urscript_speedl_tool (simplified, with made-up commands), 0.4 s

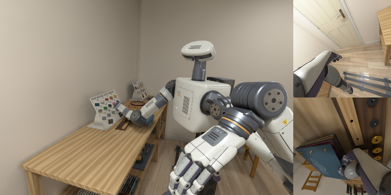R -60 535 1322, 94 8 32, -13 98 13, 0, tips 15 39 123, 24 51 125, 6 51 125, -10 43 56, -22 42 51. L 125 257 266, 0 100 0, 95 0 32, 96, tips 15 12 123, 21 -106 124, 4 -106 125, -13 -107 122, -28 -104 102. Base. Camera 590, 1 25 97, 100 -5 0

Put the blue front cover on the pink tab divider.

right: speedl(in_tool([0.000, 0.000, 0.000, 0.00, 0.00, 0.00]), a=5)
right: rq_move(224)
right: set_thumb([-0.002, -0.051, 0.012])
right: set_index([0.004, 0.044, 0.008])
right: set_middle([0.000, 0.041, 0.007])
right: set_ring([-0.001, -0.004, 0.010])
right: set_little([-0.001, -0.005, 0.010])
left: speedl(in_tool([0.000, 0.000, 0.000, 0.00, 0.00, 0.00]), a=5)
left: rq_move(0)
left: set_thumb([0.000, 0.000, 0.000])
left: set_index([0.000, 0.000, 0.000])
left: set_middle([0.000, 0.000, 0.000])
left: set_ring([0.000, 0.000, 0.000])
left: set_little([0.000, 0.000, 0.000])
set_base([0.000, 0.000, 0.000])
